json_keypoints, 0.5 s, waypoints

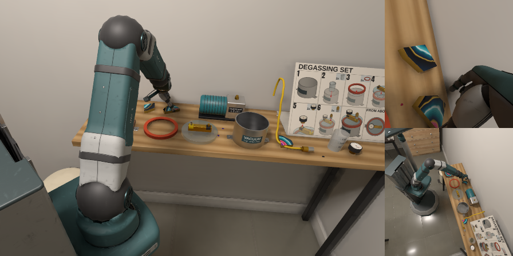R 571 351 38, 40 -18 -90, 42 91 1, 59, tips 15 -4 124, 15 97 125, 6 43 74. Camera -74 -358 610, 61 53 -59, 69 -73 6
{"arm": {"points": [523.8, 372.0, 146.4, 554.5, 314.8, 38.0, 588.0, 386.5, 38.6], "thumb": [15.0, -4.0, 124.3], "index": [14.7, 96.9, 125.5], "middle": [6.3, 43.5, 73.8]}}

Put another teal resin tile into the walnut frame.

{"arm": {"points": [571.7, 350.2, 158.8, 540.3, 326.6, 38.7, 605.8, 371.2, 38.9], "thumb": [15.1, -3.9, 124.3], "index": [14.7, 97.1, 125.5], "middle": [6.3, 43.5, 73.9]}}
